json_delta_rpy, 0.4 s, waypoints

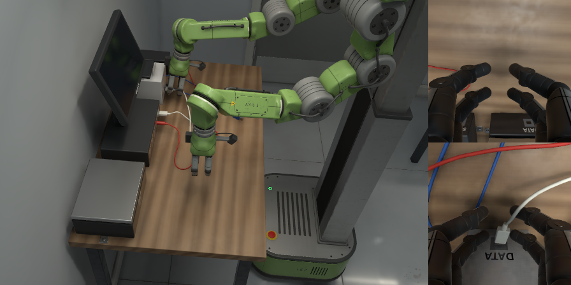R 588 -96 38, 17 1 -99, -6 100 0, 26, tips 19 -21 146, 18 21 147, -18 21 147, -18 -22 147. L 452 329 112, 0 0 -100, -1 100 0, 22, tips 18 19 147, 18 -19 146, -18 -19 146, -18 19 146. Base. Camera 418 1145 1086, 0 -69 -73, -100 -7 6

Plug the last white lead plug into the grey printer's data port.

{"right": {"position": {"x": -17.6, "y": 1.0, "z": -1.8}, "rotation": {"roll": 0.5, "pitch": -0.4, "yaw": -2.4}, "grip": 0.21, "thumb": {"thumb_x": 0.0, "thumb_y": -0.1, "thumb_z": 0.0}, "index": {"index_x": 0.0, "index_y": 0.8, "index_z": 0.1}, "middle": {"middle_x": 0.0, "middle_y": -0.5, "middle_z": -0.1}, "ring": {"ring_x": 0.0, "ring_y": 1.2, "ring_z": -0.1}}, "left": {"position": {"x": -0.2, "y": 0.0, "z": 0.2}, "index": {"index_x": 0.0, "index_y": -0.4, "index_z": -0.3}, "middle": {"middle_x": 0.0, "middle_y": -0.1, "middle_z": 0.0}, "ring": {"ring_x": 0.0, "ring_y": -0.5, "ring_z": -0.1}}, "base": {"forward": -0.1, "left": 0.0, "turn_left": 0.0}}
